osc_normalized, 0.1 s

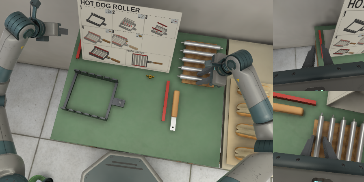R 619 -323 880, 6 31 -95, 100 -4 5, 33. L 706 300 1015, 47 -16 -87, -2 -99 17, 23. Base. Camera 208 -88 1911, 29 4 -96, 13 -99 -1

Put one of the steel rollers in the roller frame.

[0.000, 0.000, 0.000, 0.000, 0.000, 0.000, 0.48, 0.000, 0.000, 0.000, 0.000, 0.000, 0.000, 0.64, 0.000, 0.000, 0.000]
